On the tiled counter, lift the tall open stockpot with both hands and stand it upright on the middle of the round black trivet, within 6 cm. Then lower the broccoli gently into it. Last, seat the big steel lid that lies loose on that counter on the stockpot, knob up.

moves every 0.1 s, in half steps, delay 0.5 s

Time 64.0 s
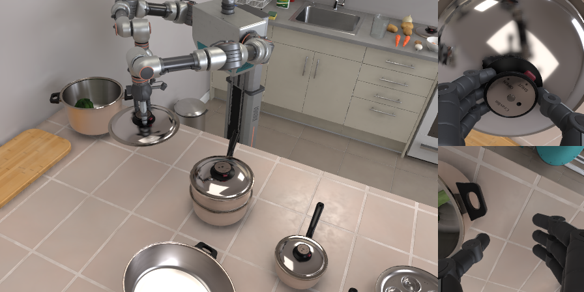C539 R430727648498600498600502503055t500463645i523536646m500536647r477536646e401675727 L441721569501600500522500402056t500539645i523472646m500465647r477471646e520669594

B500500497
B500501487
B499502474
B498503461
B498505449
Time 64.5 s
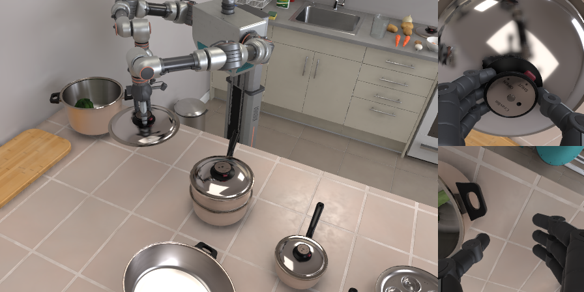C539 R430727648498600498600502503055t500463645i523536646m500536647r477536646e401675727 L442721568501600500522500402056t500539645i523472646m500465647r477471646e520669594

B498505439
B497505432
L501496503499500502500 B496505428
B496506426
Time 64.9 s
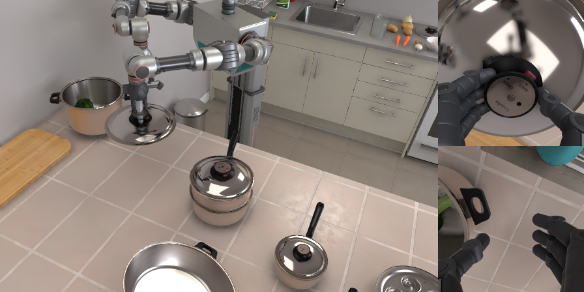C539 R427727652498600498600502499055t500463645i523536646m500536647r477536646e401675732 L436721571500600501518501402056t500539645i523472646m500465647r477471646e515669595

B496505427
B495504430
B496504436
B497504445
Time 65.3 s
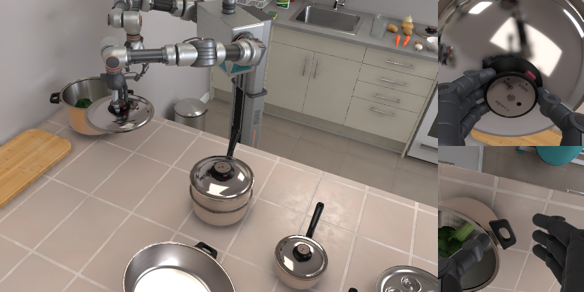C539 R416727671497600498598502481055t500463645i523536646m500536647r477536646e405675754 L411721590501600500500500400056t500539645i523472646m500465647r477471646e493669599

B497502456
B497501469
B499501482
hold
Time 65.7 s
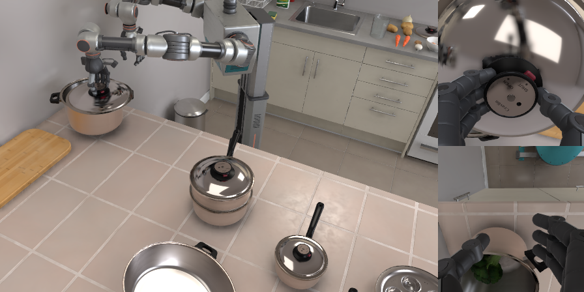C539 R408727698497600499592502460055t500463645i523536646m500536647r477536646e416675781 L385721620500600500478500402056t500539645i523472646m500465647r477471646e468669610

hold
hold
hold
hold
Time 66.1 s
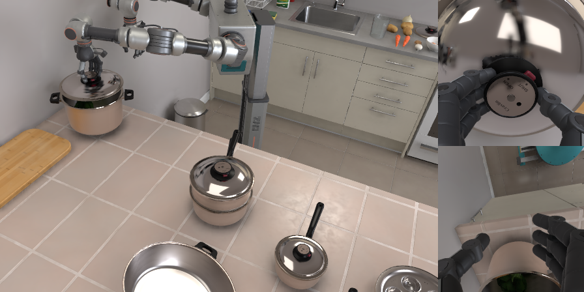C539 R406727716497600499585502448055t500463645i523536646m500536647r477536646e425675797 L373721642500600500465500406056t500539645i523472646m500465647r477471646e453669621

L497516514500502500500
L492538522500504500500
L491546524
L492540521500504500500
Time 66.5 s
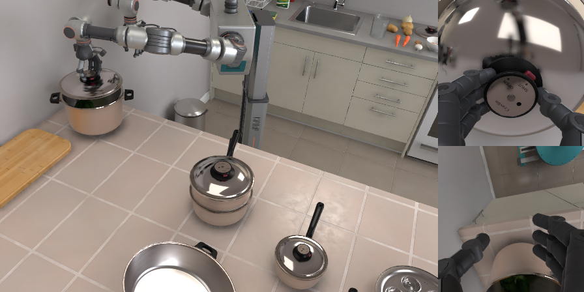C539 R406727716497600499585502447055t500463645i523536646m500536647r477536646e426675798 L372721643500600500464500407056t500539645i523472646m500465647r477471646e452669621

L495536513
L499528508
L501522503
L500514500
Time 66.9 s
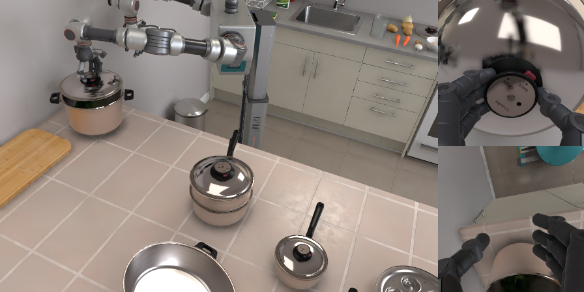C539 R407727717497600499585502447055t500463645i523536646m500536647r477536646e426675798 L371726646500600500463500407056t500539645i523472646m500465647r477471646e451671622

L500506500r500512498
hold
L502502501497500501500
hold
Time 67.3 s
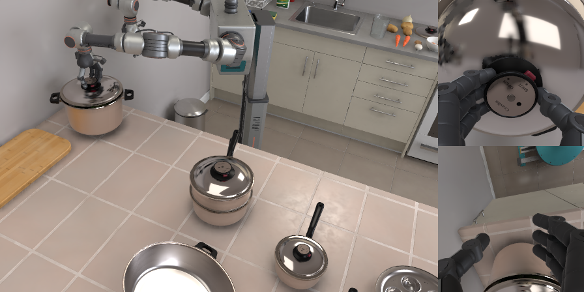C539 R406727717497600499585502447055t500463645i523536646m500536647r477536646e426675798 L370734649500600500461500408056t500539645i523472646m500465647r477471646e449675624

hold
L501494498
L501488496
L501490498
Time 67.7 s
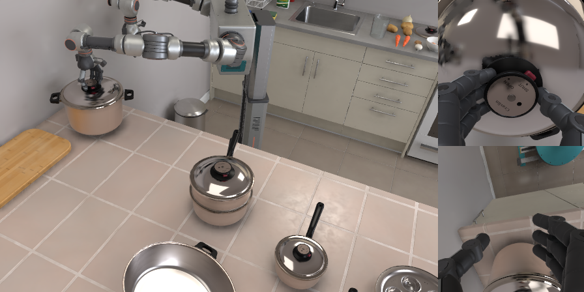C539 R407727717497600499585502447055t500463645i523536646m500536647r477536646e426675798 L370736649500600501461501408056t500539645i523473646m500466646r477472646e448676623

L500498500
L500504500
L500504500
L502502501
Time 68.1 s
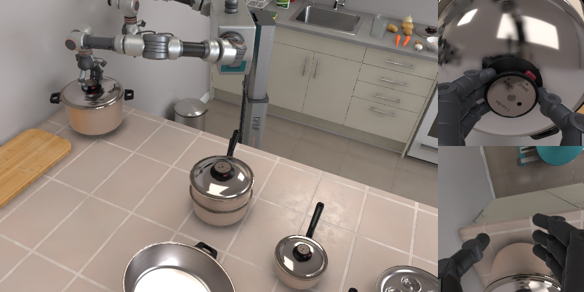C539 R406727717497600499585502447055t500463645i523536646m500536647r477536646e426675798 L370736649500600501461501408056t500539645i523473646m500466646r477472646e449676623

hold
hold
hold
L500500500t500486498i500505499m500512498r500506499
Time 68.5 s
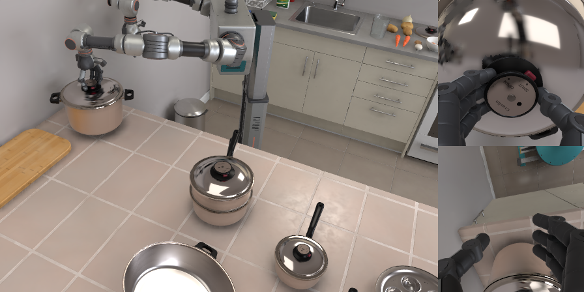C539 R406727717497600499585502447055t500463645i523536646m500536647r477536646e426675798 L370736649500600500461500408056t500539645i523473646m500466646r477472646e449676623

Lt500499500i500501500m500501500r500501500
Lt500501500i500499500m500499500r500499500
Lt500501500i500498500m500499500r500498500
Lt500501500i500498500m500498500r500498500
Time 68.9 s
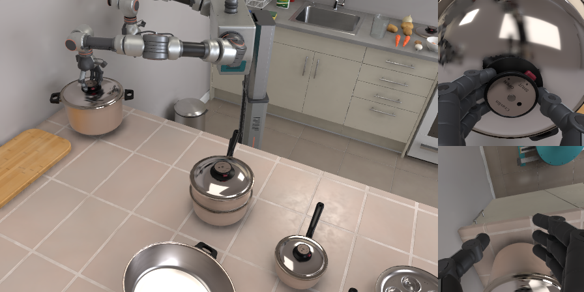C539 R406727717497600499585502447055t500463645i523536646m500536647r477536646e426675798 L370737649499600500461500408056t500539645i523473646m500466646r477472646e449676622

Lt500502500i500497500m500498500r500497500
Lt500508500i500486500m500491500r500486500
Lt500513500i500482500m500487500r500481500
Lt500509500m500491500r500486500
Lt500503500
Lt500499500
Lt500498500
L500486500
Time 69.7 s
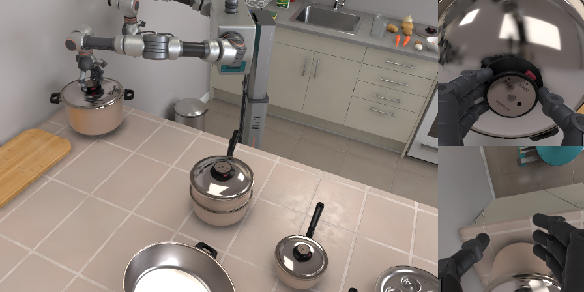C539 R406727717497600499585502447055t500463645i523536646m500536647r477536646e426675798 L370737649500600500461500408065t500544645i523467646m500461647r477466646e449676623

L500460500
L508438501
L521424501
L535422503
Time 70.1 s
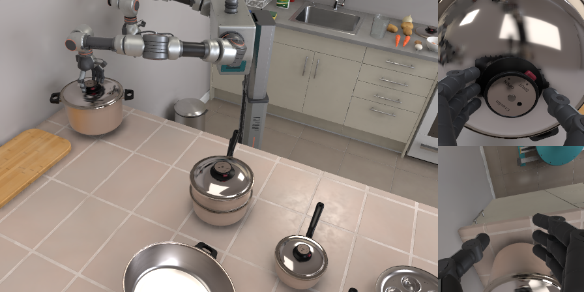C539 R407727717497600499585502447055t500463645i523536646m500536647r477536646e426675798 L370737649500600500461500408082t500551645i523452646m500452647r477453646e449676623

L548432503
L550446504
L544456504
L529470502
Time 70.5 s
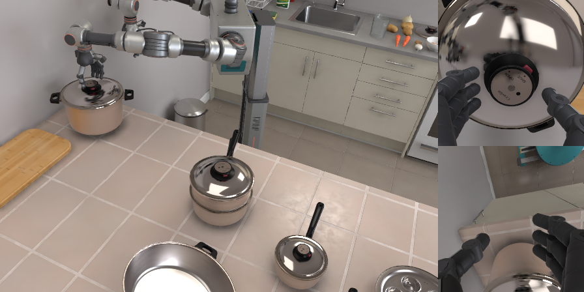C539 R406727717497600499585502447055t500463645i523536646m500536647r477536646e426675798 L370729649500600500461500408081t500550645i523452646m500452647r477452646e450673623

L513486500
hold
hold
hold
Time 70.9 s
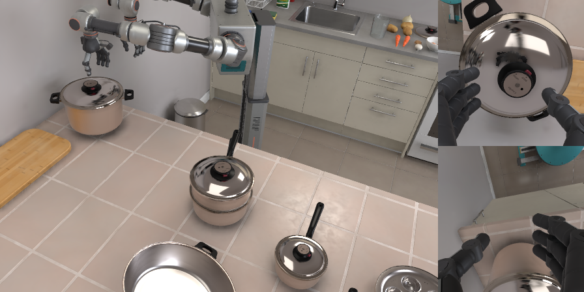C539 R407727717497600499585502447055t500463645i523536646m500536647r477536646e426675798 L379715649499600500461499408081t500550645i523452646m500452647r477452646e456664618

hold
hold
hold
hold
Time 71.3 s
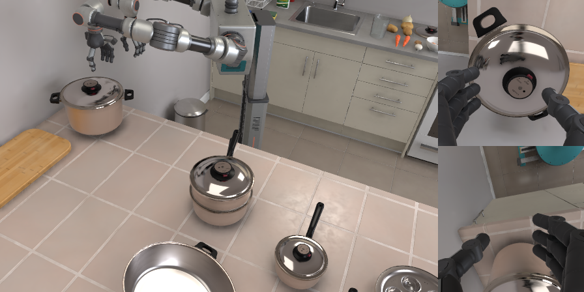C539 R407727717497600499585502447055t500463645i523536646m500536647r477536646e426675798 L383710650500600500461500408081t500550645i523452646m500452647r477452646e459662615

hold
hold
hold
hold
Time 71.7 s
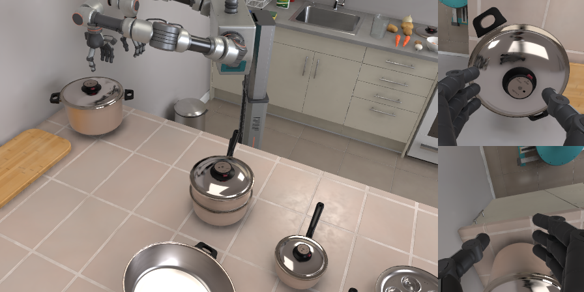C539 R407727717497600499585502447055t500463645i523536646m500536647r477536646e426675798 L383711650500600500461500408081t500550645i523452646m500452647r477452646e459662616

hold
hold
hold
hold
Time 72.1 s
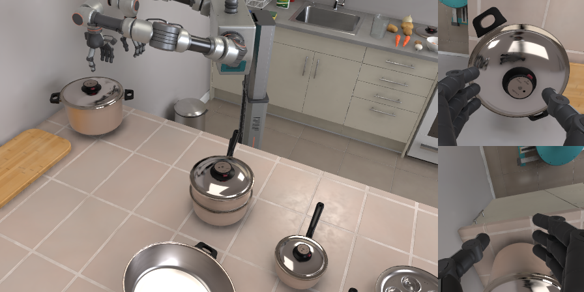C539 R406727717497600499585502447055t500463645i523536646m500536647r477536646e426675798 L383711650500600500461500408081t500550645i523452646m500452647r477452646e459662616

done
